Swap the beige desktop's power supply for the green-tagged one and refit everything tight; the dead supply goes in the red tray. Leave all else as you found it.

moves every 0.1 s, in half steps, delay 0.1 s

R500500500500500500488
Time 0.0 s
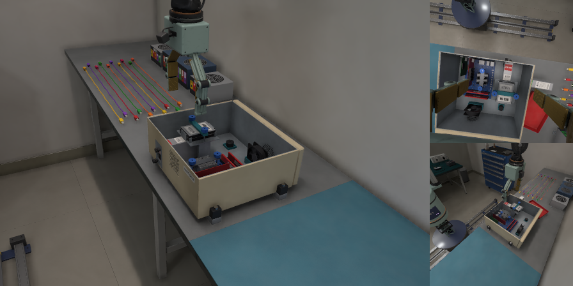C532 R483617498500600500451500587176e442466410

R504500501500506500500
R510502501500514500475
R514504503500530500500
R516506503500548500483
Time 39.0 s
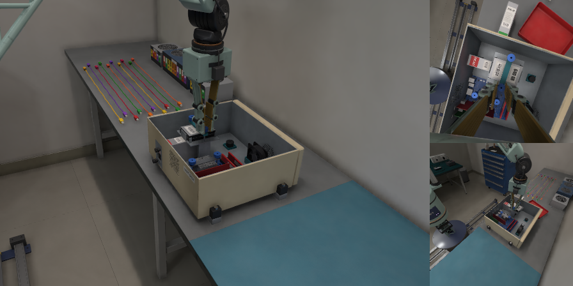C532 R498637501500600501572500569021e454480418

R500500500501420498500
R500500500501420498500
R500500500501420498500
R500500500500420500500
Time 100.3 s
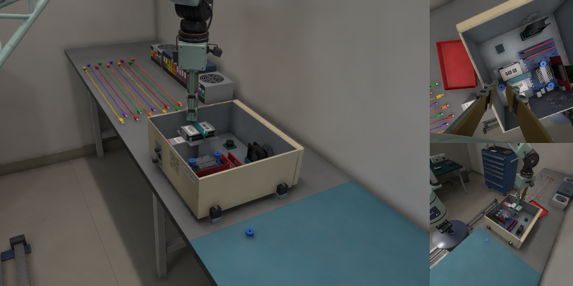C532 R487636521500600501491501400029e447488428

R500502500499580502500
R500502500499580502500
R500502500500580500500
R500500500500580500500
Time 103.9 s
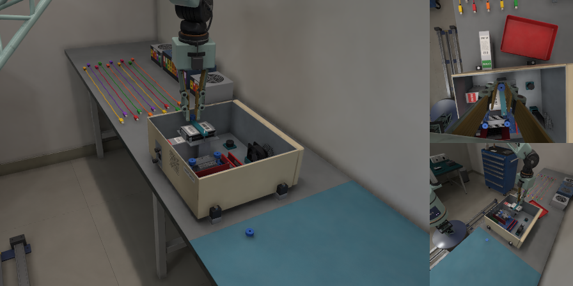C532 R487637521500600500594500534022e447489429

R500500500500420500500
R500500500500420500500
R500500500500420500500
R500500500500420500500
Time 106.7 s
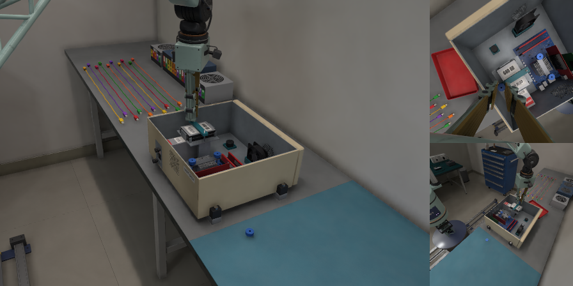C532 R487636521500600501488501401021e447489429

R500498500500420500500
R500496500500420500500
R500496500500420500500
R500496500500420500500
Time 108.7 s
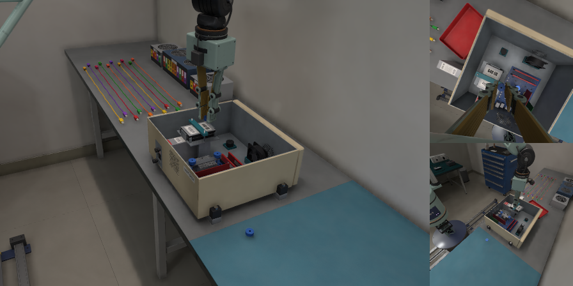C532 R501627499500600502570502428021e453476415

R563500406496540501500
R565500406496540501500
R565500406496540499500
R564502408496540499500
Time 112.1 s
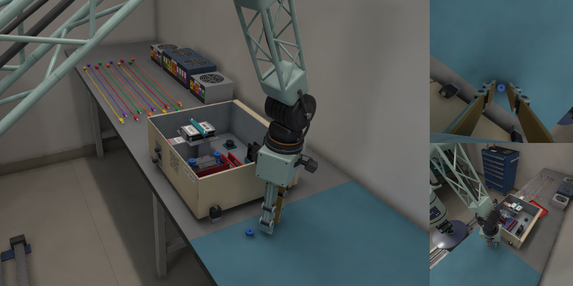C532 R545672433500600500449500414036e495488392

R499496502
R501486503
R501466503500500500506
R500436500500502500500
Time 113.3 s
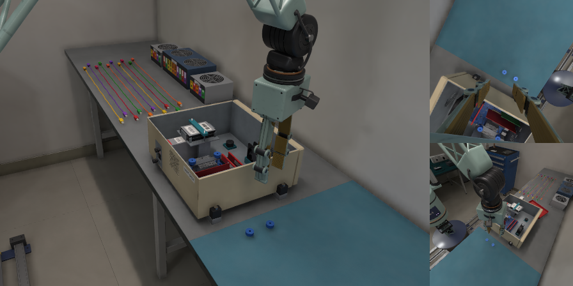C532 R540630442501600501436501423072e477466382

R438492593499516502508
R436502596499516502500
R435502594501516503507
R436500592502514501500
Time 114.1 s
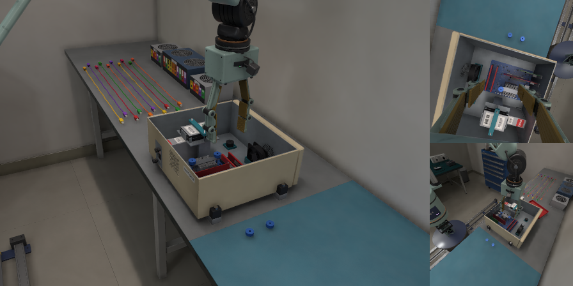C532 R513628481501600499420500441104e461471404

R437502594504514501508
R438500593504512501500
R440504585502508501505
R449512571502506501500
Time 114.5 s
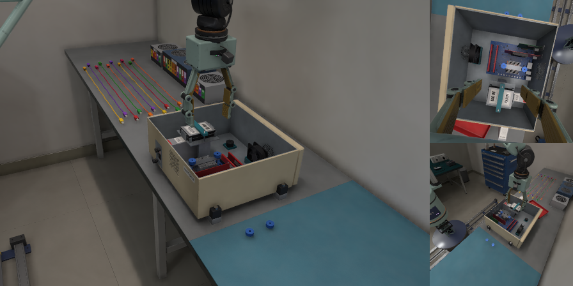C532 R499628501501600499414500449119e453476415

R464518553504504501503
R482524526
R495524509
R500516500
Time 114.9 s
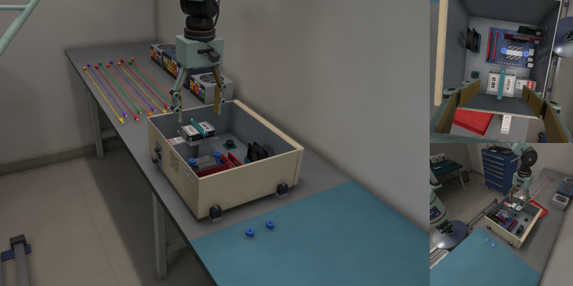C532 R492632511501600499413500452125e449482422

hold
hold
hold
hold
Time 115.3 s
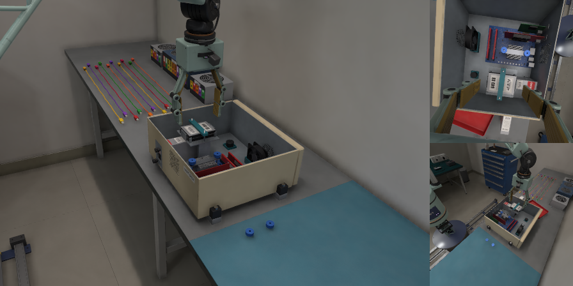C532 R493633511500600500413500451125e449483423

R502512501
R502528501
R500550500
R500558500
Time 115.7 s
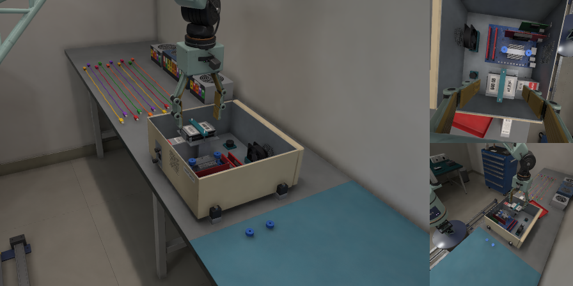C532 R493638511500600500413500451125e450484423

R500550500
R500534500
R500514500
hold
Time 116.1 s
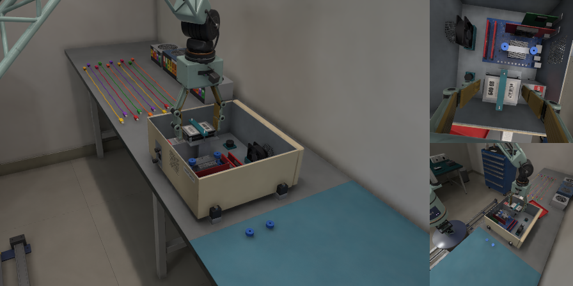C532 R493647511500600500413500451125e452489427

hold
R500498500500500500475
hold
hold
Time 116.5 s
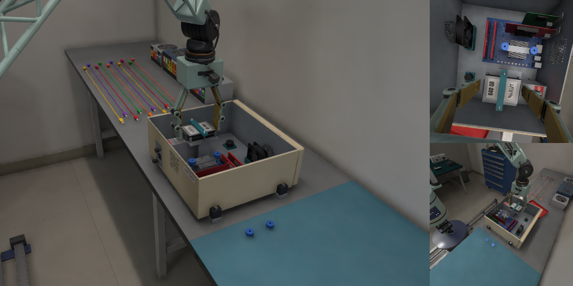C532 R493647511500600500413500451125e452489427

hold
hold
hold
hold
R500500500500500500493
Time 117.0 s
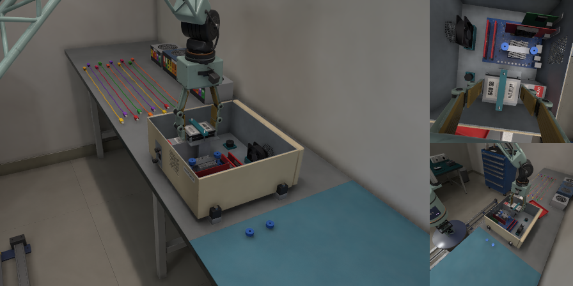C532 R493647511500600500413500451104e452490427

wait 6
R500500500500500500504
hold
hold
R500494500
R500486500
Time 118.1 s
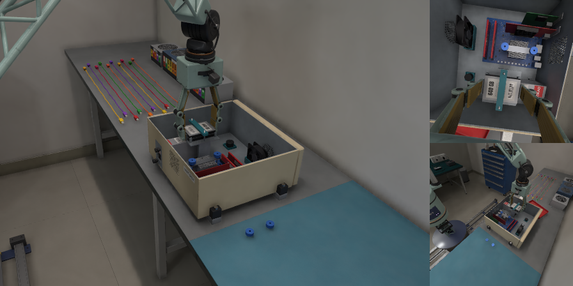C532 R493647511500600500413500451104e452489427

R500470500
R500456500
R500442500
R500438500
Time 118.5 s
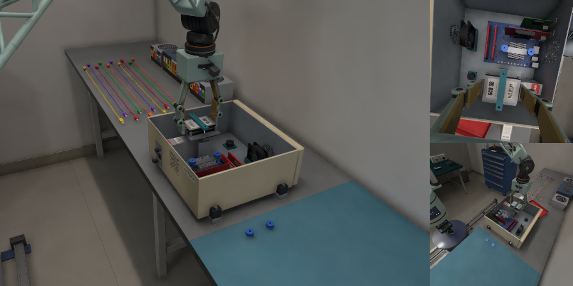C532 R493640511500600500413501451104e451487425

R500438500
R503444499
R506458489
R512470479
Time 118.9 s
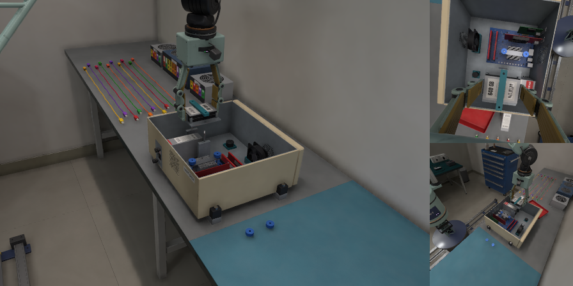C532 R493628510500600500413501451104e449481421

R522486463
R528494451
R538498435
R544496422
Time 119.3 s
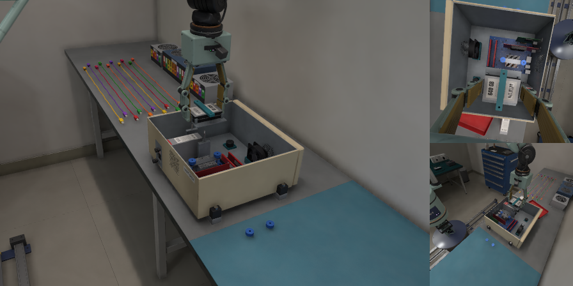C532 R498626502500600501413501451104e451476416

R550498412
R554496407
R556496401
R556498401
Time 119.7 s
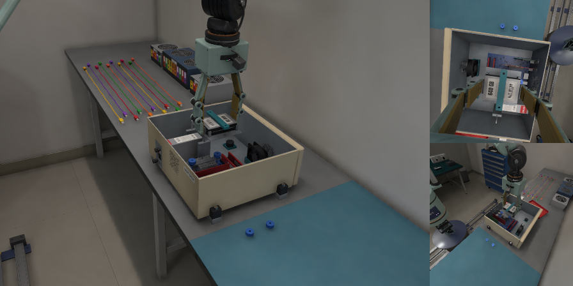C532 R509626482500600502413501451104e457469405

R556498401
R555498403
R556496401
R556498401
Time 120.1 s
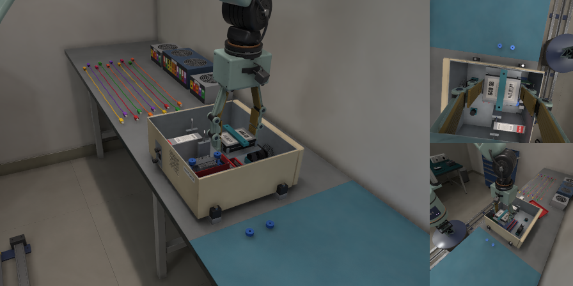C532 R521626461500600502413501451104e463464393

R558498402
R558496402
R557498399
R556498401
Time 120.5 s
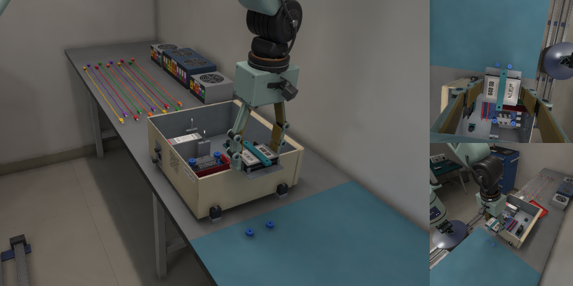C532 R533626440500600502413501451104e470460381

R555502403
R554508407
R548524419
R538540433
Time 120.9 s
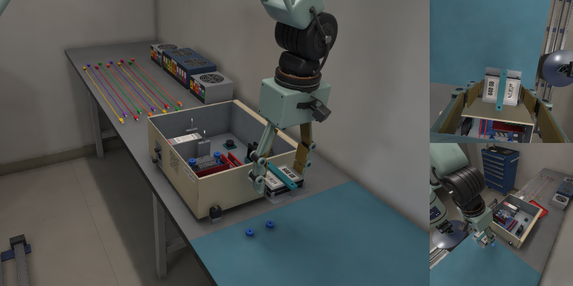C532 R545627419499600502413500451104e477459370

R530560451
R519578464
R511594481
R505602491
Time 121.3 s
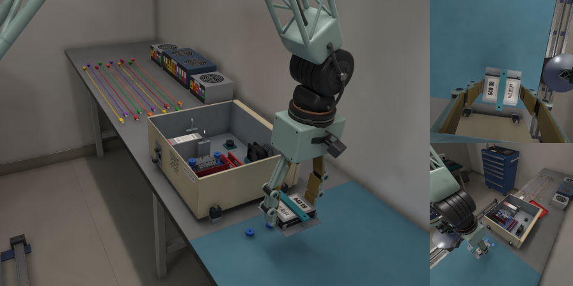C532 R550642409499600501413500451104e487464368

R502600501
R499590502
R497572501
R497558501
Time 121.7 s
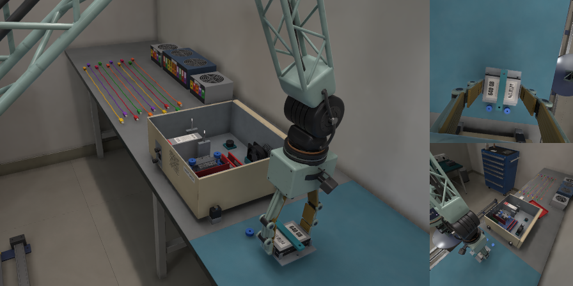C532 R551663408500600500413500451104e497477374

R497544501
R499532502
R500518500
R500510500
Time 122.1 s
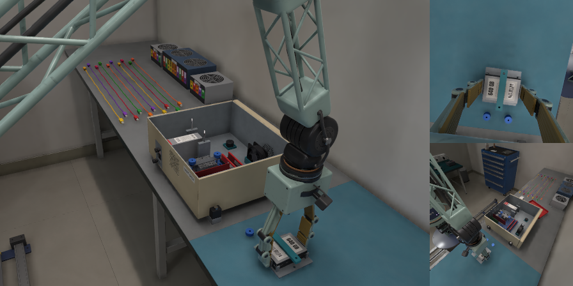C532 R550672408500600500413500451104e502484377

hold
hold
R500498500
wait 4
R500500500500500500520
hold
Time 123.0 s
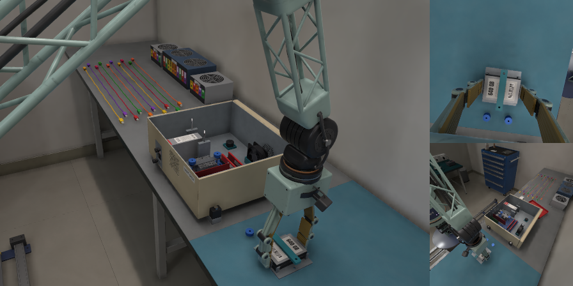C532 R550672408500600500413500451104e502484377

hold
hold
hold
hold
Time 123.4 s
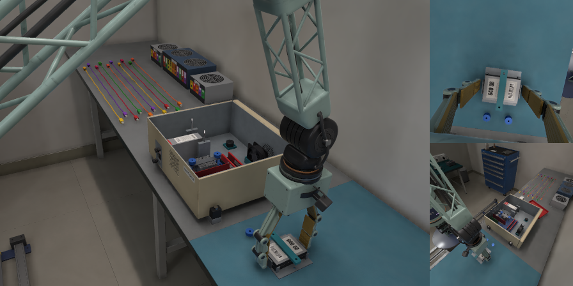C532 R551672408500600500413500451124e502484377

R500498500
R500490500
R500476500
R500446500
R500420500500500500492
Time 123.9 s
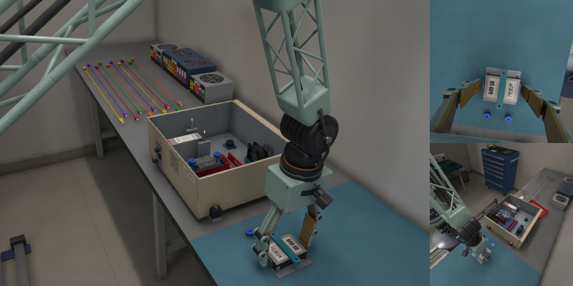C532 R551670408500600500413500451124e501483377

R500400500
R500396500499500502484
R497394501
R494394504499500502487
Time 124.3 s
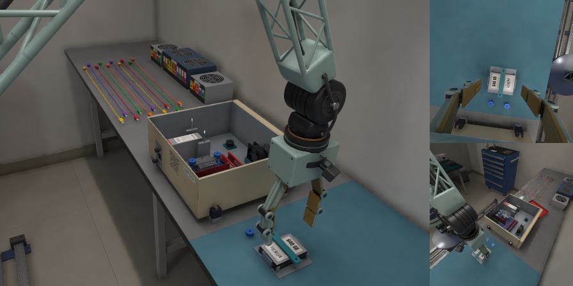C532 R551650408501600501413501451113e492470370

R483404513
R472420520499498502497
R469448521497494503500
R472470518496492505495
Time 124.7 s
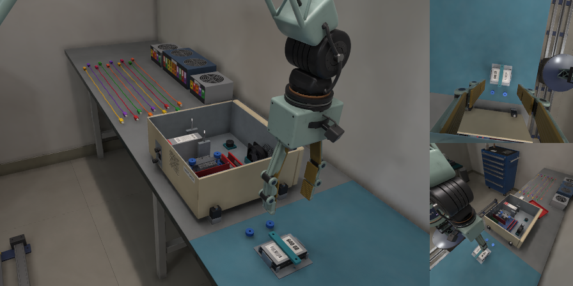C532 R546628411501600501413501450097e478457365

R464486523494492504500
R451488531489494500492
R430490543482494498500
R418496552476492496493
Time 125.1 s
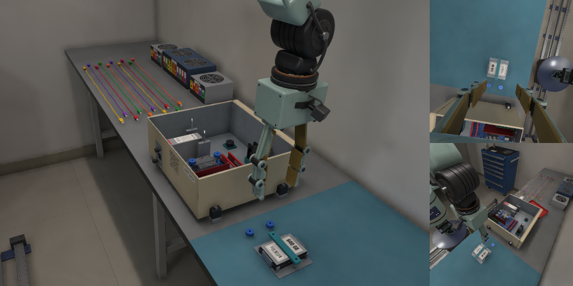C532 R539625415500600496416498446083e473456369

R416500553471492492500
R421500551470494487493
R426500548470494483500
R428500542472494477500
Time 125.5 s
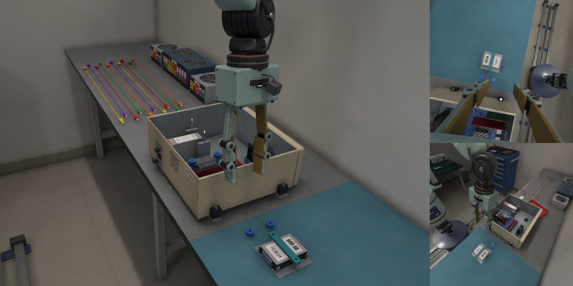C532 R521624427507597477418493443069e461457384

R430502543473494474493
R430500543474492472500
R432500544477490469500
R432502542480488466492
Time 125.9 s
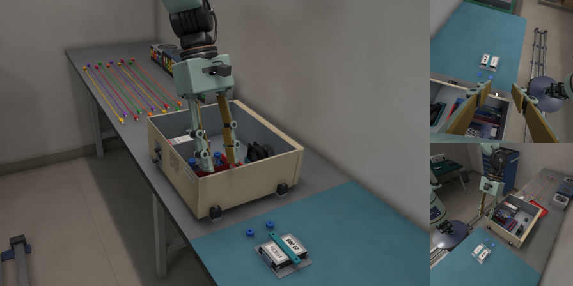C532 R506624436526588460420497440062e446461401

R432500542484486462500
R432500544486484461493
R432500544489482458500
R432500544494480458500
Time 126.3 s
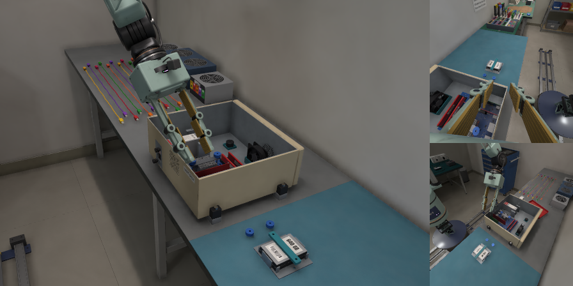C532 R492624445553571454427510432046e427468417

R431500546496476456493
R426500546501470454500
R423504551507466451494
R424512554512462449500
